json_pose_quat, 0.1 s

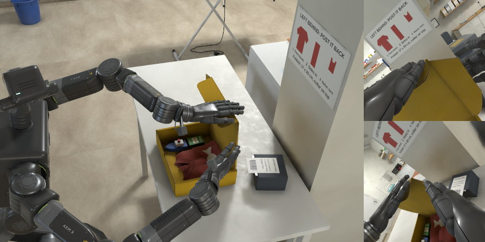R 622 -194 255, -15 98 -10, 97 13 -18, 31, tips 55 104 74, 27 145 95, 4 155 100, -18 146 97, -40 123 85. L 697 -95 240, 50 0 -86, -86 -3 -50, 30, tips 55 -103 75, 26 -143 97, 5 -153 102, -18 -145 98, -40 -123 85. Base. Camera 311 -1066 1187, 19 73 -66, 97 -25 0
{"right": {"position": [0.622, -0.194, 0.255], "rotation": [0.547, -0.534, -0.516, -0.387], "gripper": 0.031, "thumb": [0.055, 0.104, 0.074], "index": [0.027, 0.145, 0.095], "middle": [0.004, 0.155, 0.100], "ring": [-0.018, 0.146, 0.097], "little": [-0.040, 0.123, 0.085]}, "left": {"position": [0.697, -0.095, 0.240], "rotation": [0.182, -0.692, 0.673, -0.187], "gripper": 0.030, "thumb": [0.055, -0.103, 0.075], "index": [0.026, -0.143, 0.097], "middle": [0.005, -0.153, 0.102], "ring": [-0.018, -0.145, 0.098], "little": [-0.040, -0.123, 0.085]}, "base": [0.000, 0.000, 0.000]}

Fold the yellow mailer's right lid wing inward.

{"right": {"position": [0.615, -0.185, 0.254], "rotation": [0.551, -0.529, -0.520, -0.383], "gripper": 0.028, "thumb": [0.056, 0.104, 0.075], "index": [0.027, 0.141, 0.099], "middle": [0.004, 0.151, 0.105], "ring": [-0.018, 0.146, 0.096]}, "left": {"position": [0.698, -0.093, 0.223], "rotation": [0.169, -0.699, 0.675, -0.164], "gripper": 0.035, "thumb": [0.054, -0.098, 0.083], "index": [0.027, -0.144, 0.097], "little": [-0.039, -0.116, 0.093]}}
